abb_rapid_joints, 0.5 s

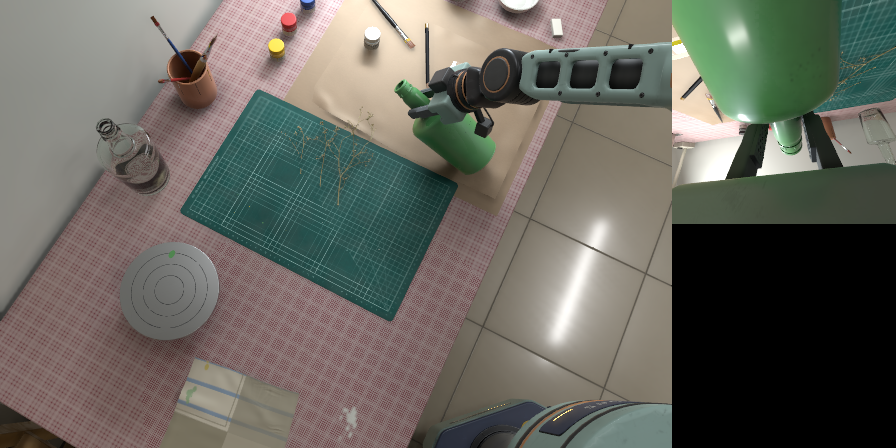R joints 22 65 31 86 -1 12 -56, 736 72 108, 40 39 -83, -69 72 0, 33. Torso joints 208. Camera 315 358 987, 27 -9 -96, -30 -95 0
MoveAbsJ [21.8,65.4,31.0,86.0,-0.8,11.8,-56.2], vmax, fine, tool0;
g_MoveTo 33.0;
Set_torso [207.9];

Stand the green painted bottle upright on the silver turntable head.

MoveAbsJ [58.7,86.3,63.3,104.0,-15.7,-1.3,-77.1], vmax, fine, tool0;
g_MoveTo 23.2;
